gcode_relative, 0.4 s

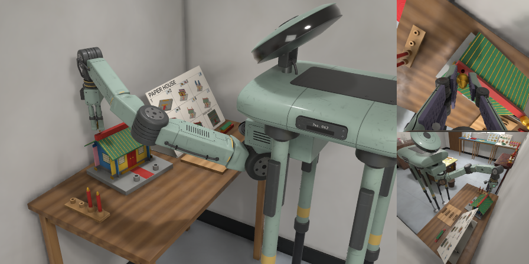R 805 133 237, 0 0 -100, 56 -83 0, 18. Base. Camera -272 1043 893, 51 -73 -45, -82 -57 -1

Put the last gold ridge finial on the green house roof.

G91 G1 X2.5 Y1.2 Z-5.6 A0.0 B0.0 C0.0 S13.9
